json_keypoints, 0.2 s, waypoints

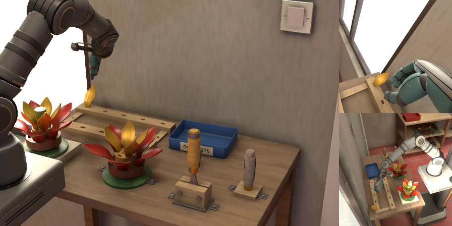R 596 95 975, -4 26 -97, 88 46 9, 18, tips 13 24 104, 18 54 105, 4 54 105. Base. Camera -706 -826 1592, 81 40 -43, 44 -90 -1
{"arm": {"points": [600.7, 64.5, 1090.8, 579.6, 86.7, 973.3, 613.1, 104.2, 976.7], "thumb": [12.9, 23.8, 104.1], "index": [18.0, 54.3, 104.8], "middle": [3.7, 54.4, 105.2]}, "base": [0.0, 0.0, 0.000]}

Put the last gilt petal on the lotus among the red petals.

{"arm": {"points": [640.1, 116.4, 1062.1, 643.9, 145.5, 944.2, 680.6, 149.4, 952.5], "thumb": [13.0, 23.6, 104.2], "index": [18.0, 54.4, 104.7], "middle": [3.7, 54.5, 105.3]}, "base": [-0.1, -0.1, 0.000]}
